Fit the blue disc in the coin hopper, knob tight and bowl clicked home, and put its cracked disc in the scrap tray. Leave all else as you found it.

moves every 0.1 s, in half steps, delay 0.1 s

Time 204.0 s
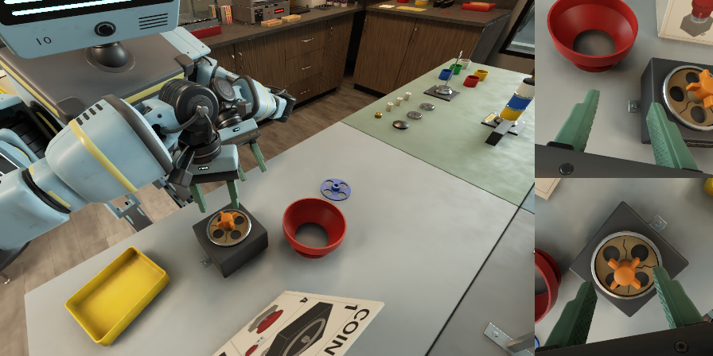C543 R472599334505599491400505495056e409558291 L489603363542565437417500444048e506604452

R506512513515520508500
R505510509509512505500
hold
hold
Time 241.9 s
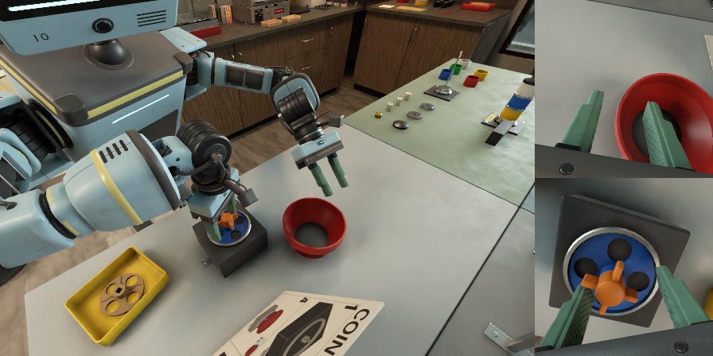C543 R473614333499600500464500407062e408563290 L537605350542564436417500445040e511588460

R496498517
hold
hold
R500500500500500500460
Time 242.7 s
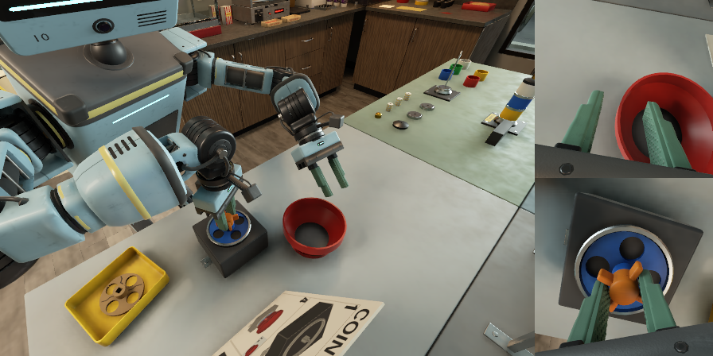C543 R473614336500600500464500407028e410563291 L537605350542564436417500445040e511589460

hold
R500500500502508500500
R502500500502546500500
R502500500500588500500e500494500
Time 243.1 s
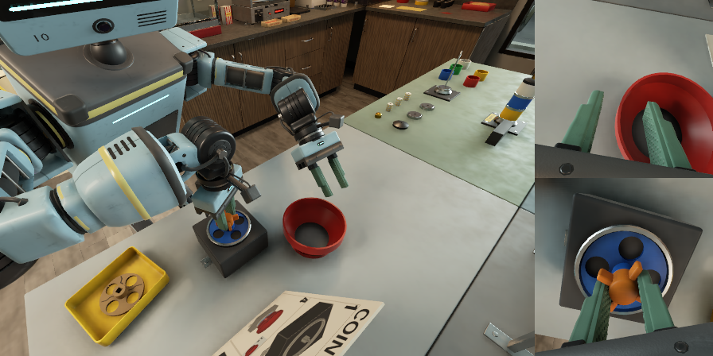C543 R473614336500600500459500409027e410563291 L537605350542564436417500445040e511589460

R502500500500608500500
R502500500500606498500e498490500
R502500500502572498500
hold
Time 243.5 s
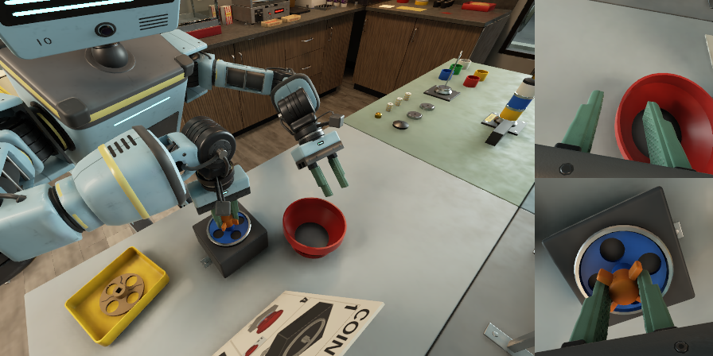C543 R473614336499600500410499456027e410562291 L537605350542564436417500445040e511589460

hold
hold
R502500500500508500523
hold
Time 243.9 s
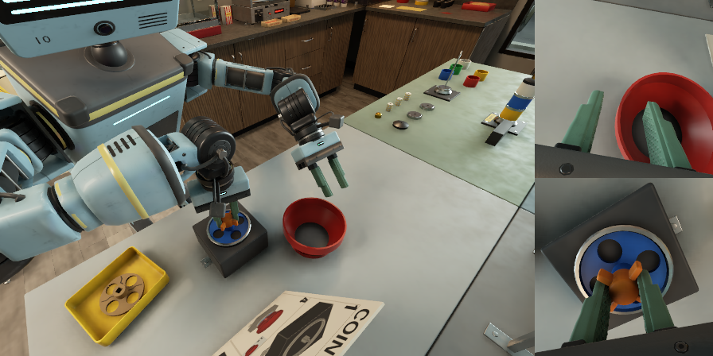C543 R473614336500600500409500460027e410561291 L537605350542564436417500445040e511589460

hold
hold
R498496500 L502504498
R498472500 L506524487
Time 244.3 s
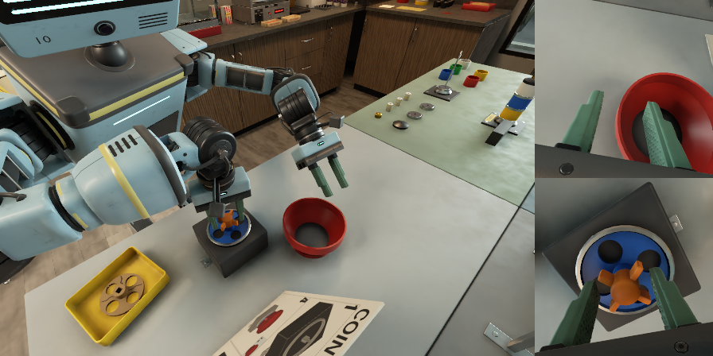C543 R473614336500600500407500463050e410561291 L538605350542564436417500445040e511589460

R500446500500500498460 L513546476
R498430498497498496460 L513554476
R491430493493496495460e488460502 L509552482
R482446485486490490470e475460494 L505544491
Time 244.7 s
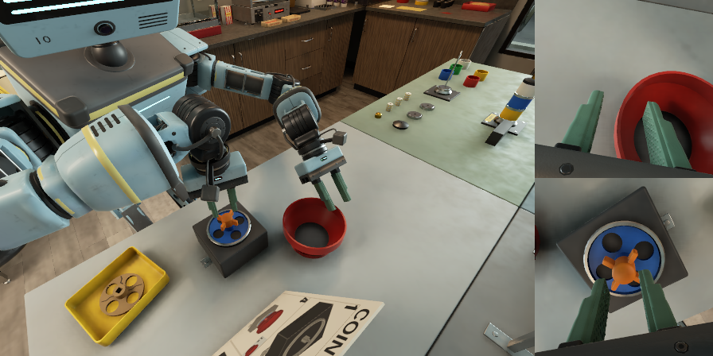C543 R473603335502600499408501462023e410557292 L540614346542564436417500445040e510593457

R472468478480484485500 L500534498
R468480474475480482500 L498516500
R468486472473480480500 L500508500
R470486472473480480500
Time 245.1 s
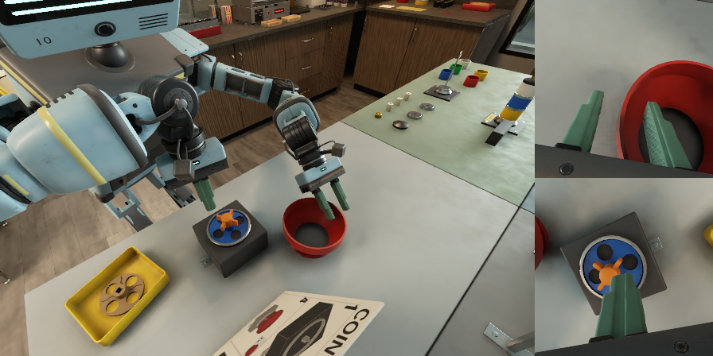C543 R467596331514598484413505451000e403550289 L540620345542564436417500445040e509596456

R470486474473480482500
R468486474473480482500
R468486474475480482500
R468484476475480482500
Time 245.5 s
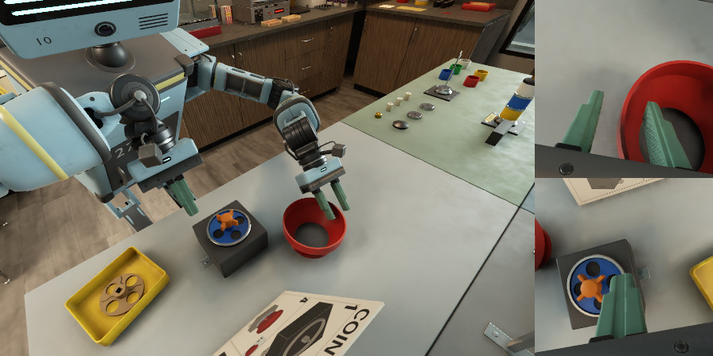C543 R460593325532589468423505437000e393548285 L540621345542564436417500445040e509597456

R470484476473480482500
R470484476473482482500
R470484478477482481500e446500488
R477488481482486485500
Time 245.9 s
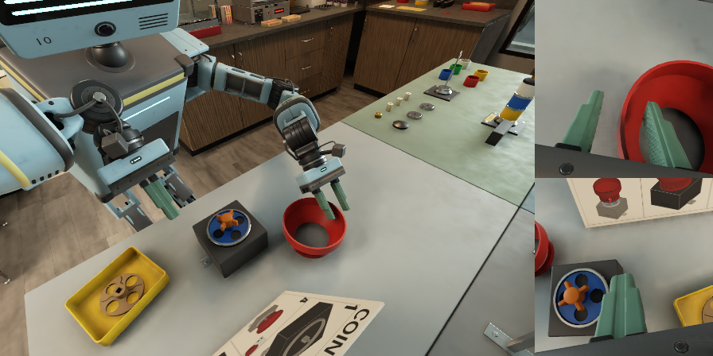C543 R454589320549577458433502426000e382548281 L540621345542564436417500445040e509597456

R484492486486490490500
R491496495 L500500500
R498500498498498500500
hold
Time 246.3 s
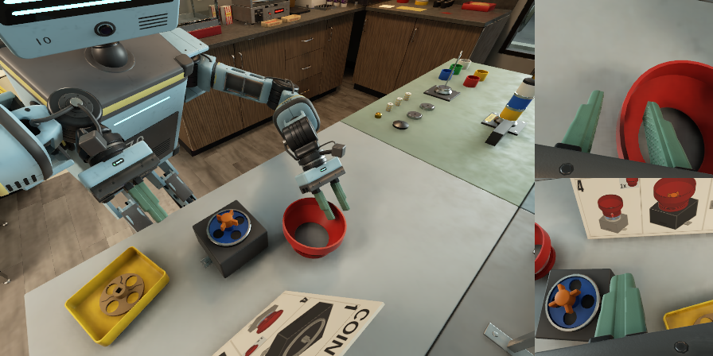C543 R451588318557570456438500421000e374549279 L540620345542564436417500445040e509597456

R500500500500500500500 L500500500500500500460
hold
hold
hold
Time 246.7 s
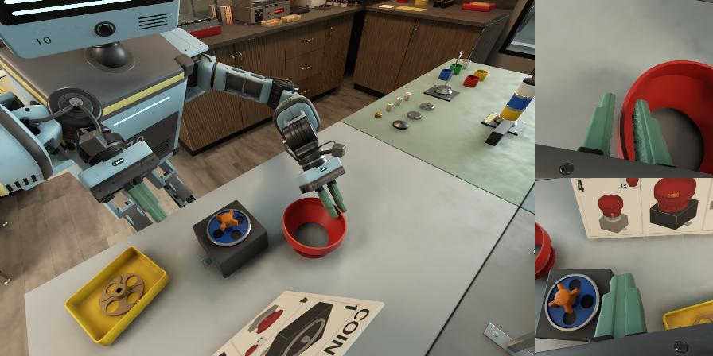C543 R451588318557570456438500421000e374549279 L540620345542564436417500445012e509597456

hold
hold
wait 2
L500470500
L500438500
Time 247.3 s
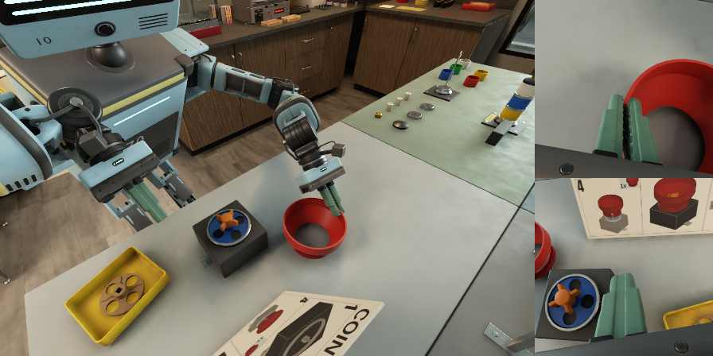C543 R451588318557570456438500421000e374549279 L540620345542565436417500445005e509597456

R500500500 L500412500
L498404498
L491398497e508444487
L481402497
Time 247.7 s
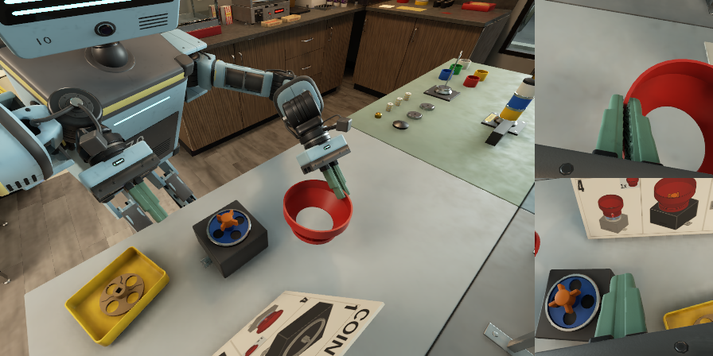C543 R451588318557570456438500421000e375549279 L540601345542564436417500445005e510589455

L453422495500502500500
L426448493
L408476492500504500500
L402496490
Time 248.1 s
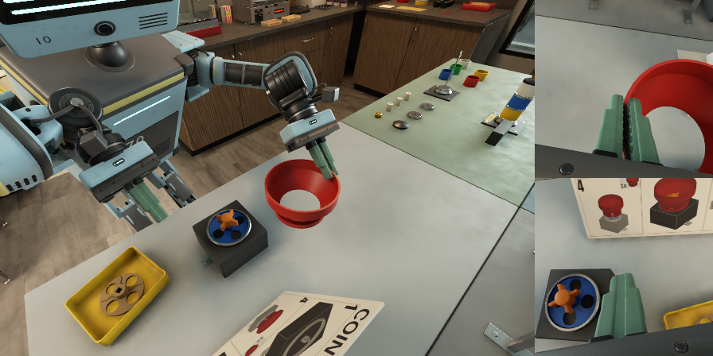C543 R451588318557570456438500421000e375549279 L528587344542564436416500446005e511580452

L400508491500504502500
L398508491500504502500
L400510493500504500500e493498469
L406510492500504500500e493496467
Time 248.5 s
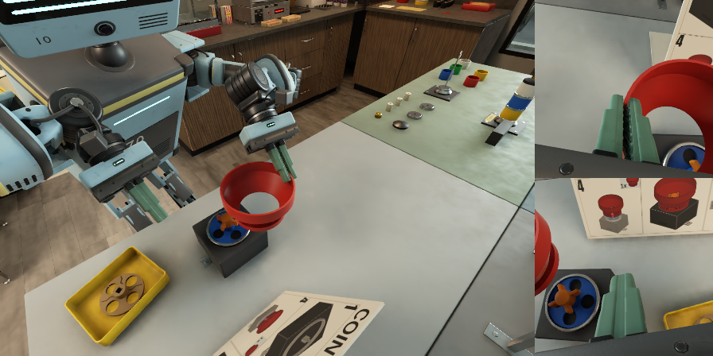C543 R451588318557570456438500421000e375549279 L506588343540564435414500448005e510581447

L424506493
L445504494
L469502497
hold
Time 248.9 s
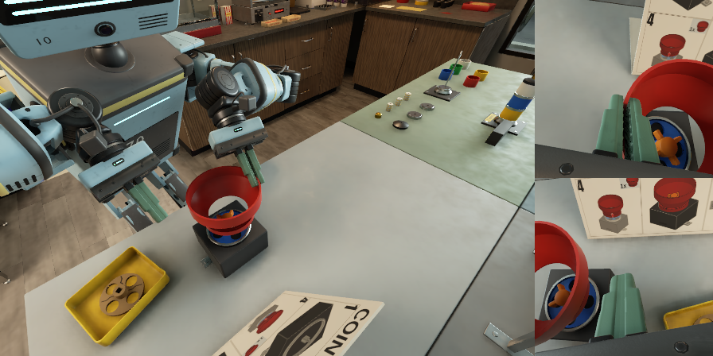C543 R451588318557570456438500421000e375549279 L491589341539564434414500449005e509580440

hold
hold
L498520502
R502502502 L499542504
R518508513 L498548502500502500500
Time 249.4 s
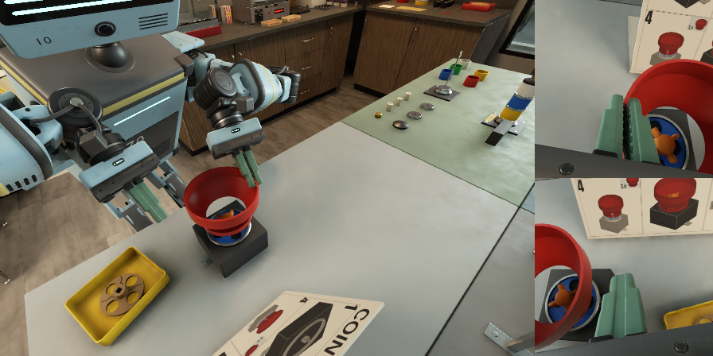C543 R451588318557570456438500421000e375549279 L491591341539564434414500449005e508581439

R534516523 L500540502
R541526528 L500532502
R539534529 L500526500
R525536518 L500514500
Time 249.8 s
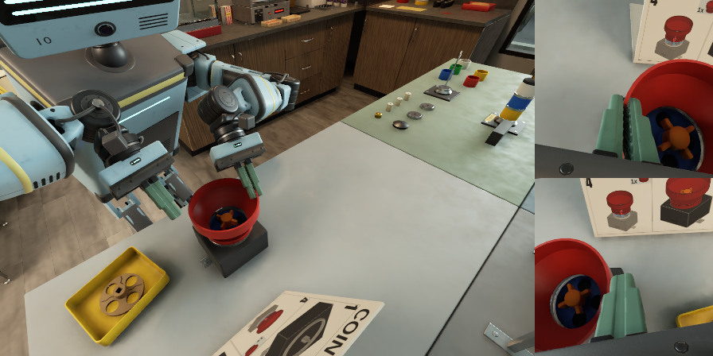C543 R457591322556570456438500421000e383549281 L491600342538564434413500450005e508587441

R509532507 L500504500
R500518502
R500508502
hold
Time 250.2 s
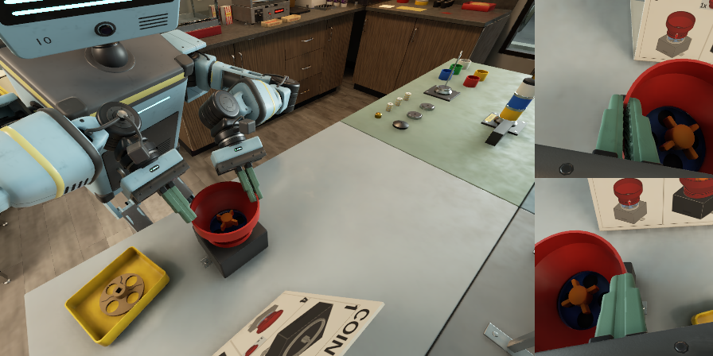C543 R460597324557570456438500421000e389552282 L491602342538564434413500450005e508588442

R500500500
R500500500
R502508500 L500504500
R502516502 L500508500
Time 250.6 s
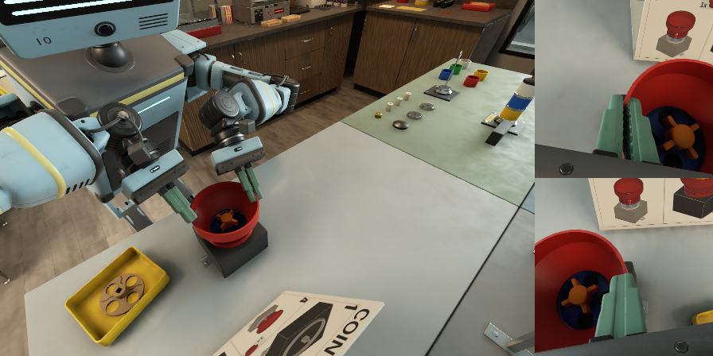C543 R460598324557570456438500421000e390552282 L491602342538564434413500450005e508588442

R502516502 L500512500
R502512502 L500510502
R500514500e502500502 L502512502
R500516500
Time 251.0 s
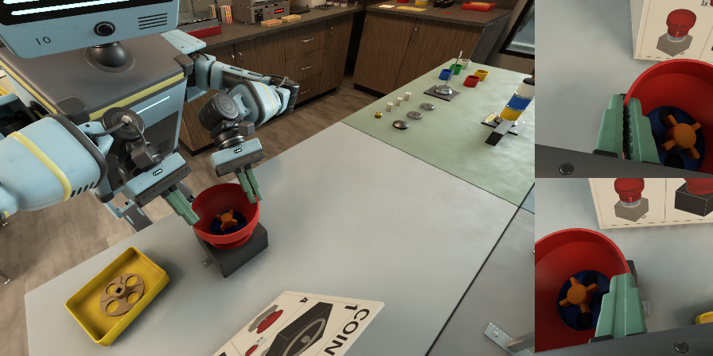C543 R460600325557569456438501421000e391553282 L490603341538564434413500450005e508589442

R500516500
hold
hold
R502502498 L502506502
R500488500 L502502502
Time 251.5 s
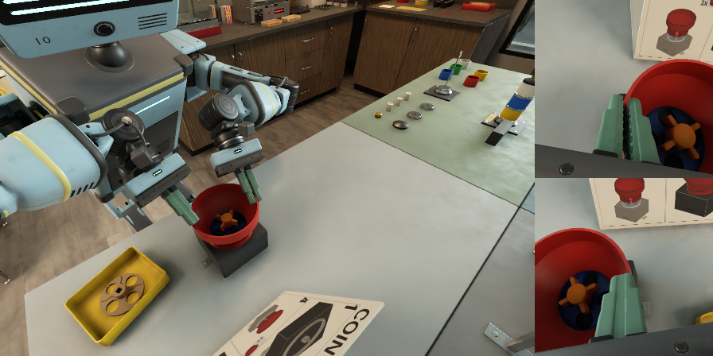C543 R460600325558568455438501421000e391553282 L490603341538564434413500450005e508589441

R502472498 L502498502
R500466500 L500494500
R500480502
R500494500
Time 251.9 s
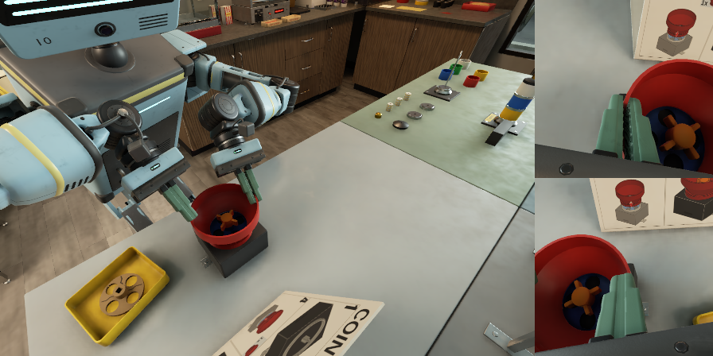C543 R460595324557570456438500421000e390550283 L490603341538564434413500450005e508589441

hold
hold
L502494500500500500536
hold
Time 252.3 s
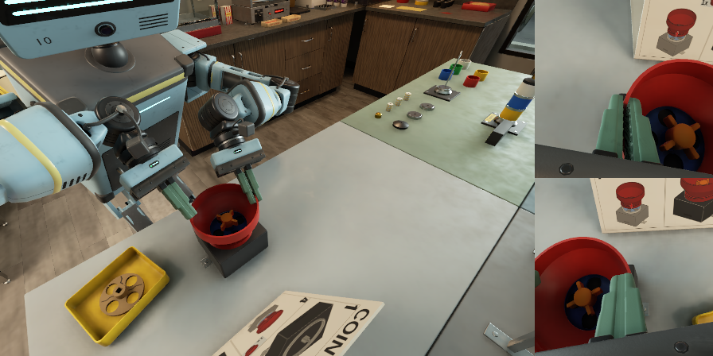C543 R460595324557570456438500421000e389550283 L490603341538565434413500450005e508589441

L498502502
hold
R500496498500500500540 L498498502
R493480483 L497476507
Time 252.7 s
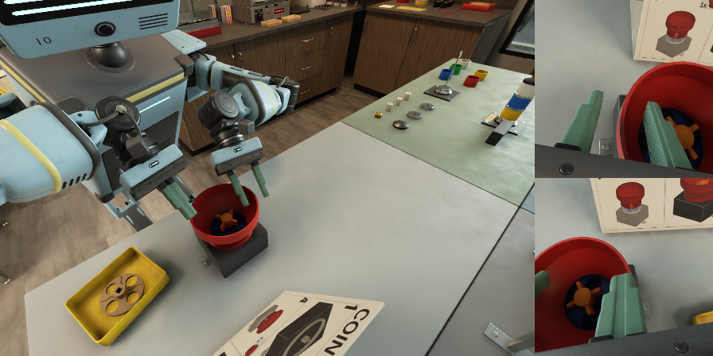C543 R460595324557570456438500421000e389550283 L490602341538564434413500450041e508588441

R488458463 L494452517e507468505
R482442448 L499440535
R479432440 L508438551
R481430438 L520448566
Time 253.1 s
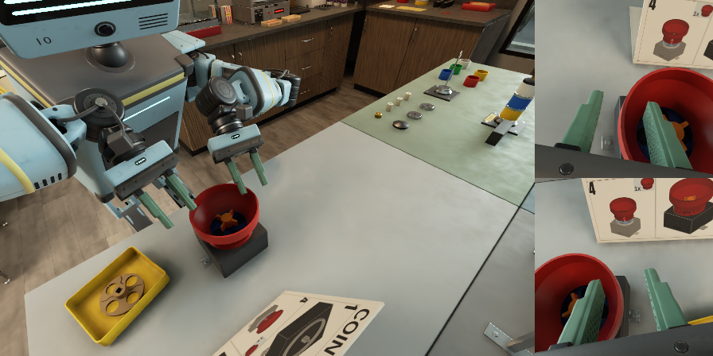C543 R458587318557570456438500421040e380548280 L490594345538564434413500450041e509583443

R481432442 L531458574
R485446452 L533466574500500502500
R489460465e465494499 L531470570
R495478481e482490503 L525476557
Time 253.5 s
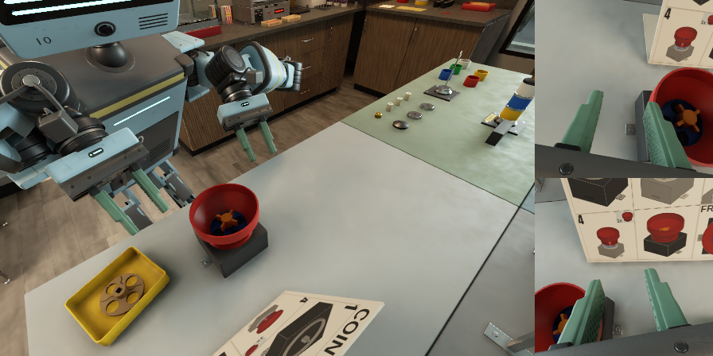C543 R454573306557570456439500421040e367548278 L496584361538564434413500450041e512579457

Re494496501 L518482542
L511490521
hold
L502498500
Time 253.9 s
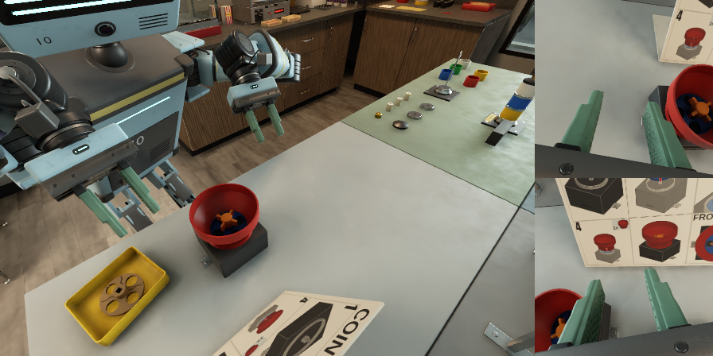C543 R453570303557570456439500421040e364547279 L499580370538565434413500450041e512578467

L500500500
hold
hold
hold
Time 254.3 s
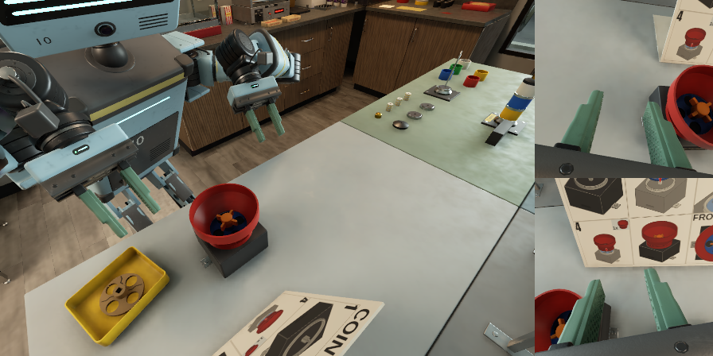C543 R453570303557570456438500421040e364547279 L500580370538565434413500450041e512578467

hold
hold
hold
hold
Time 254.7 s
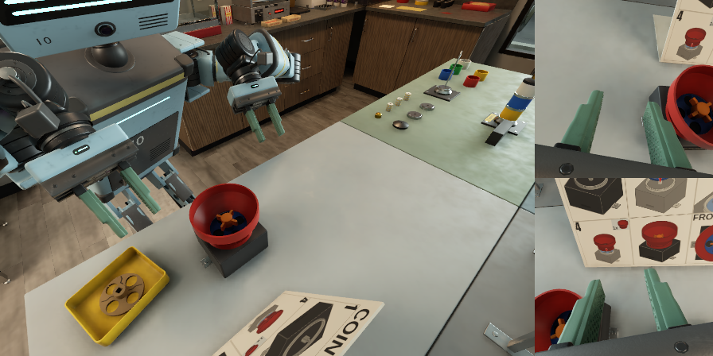C543 R454570303557570456438500421040e364547279 L500580370538565434413500450041e512578467

done
